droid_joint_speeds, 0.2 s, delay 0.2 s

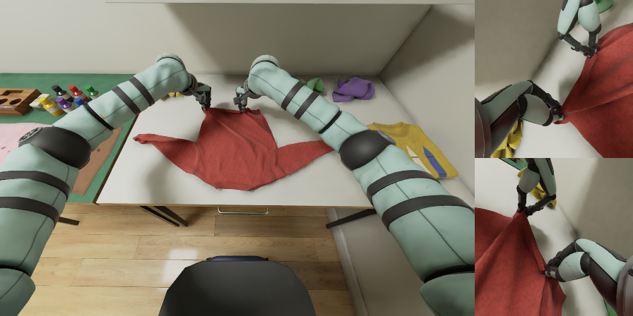R joints 83 27 -47 68 70 -81 51, 694 -17 817, 0 0 -100, 92 40 0, 0, tips 12 35 104, 18 40 105, 3 39 106. L joints 82 43 -53 72 81 -71 40, 706 118 817, 0 0 -100, -90 43 0, 0, tips 13 -31 105, 18 -43 106, 3 -40 105. Torso joints 132. Base. Head 0 41. Camera 222 1 1221, 53 0 -85, 0 -100 0

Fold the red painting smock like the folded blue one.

[0.01, -0.05, -0.01, -0.07, -0.03, 0.04, -0.02, 1.00, 0.000, 0.000, 0.000, 0.000, 0.000, 0.000, 0.000, 0.000, 0.000, -0.02, 0.01, 0.01, -0.02, 0.00, 0.03, -0.05, 1.00, 0.000, 0.000, 0.000, 0.000, 0.000, 0.000, 0.000, 0.000, 0.000, 0.000, 0.000, 0.000, 0.00, 0.00, 0.00]
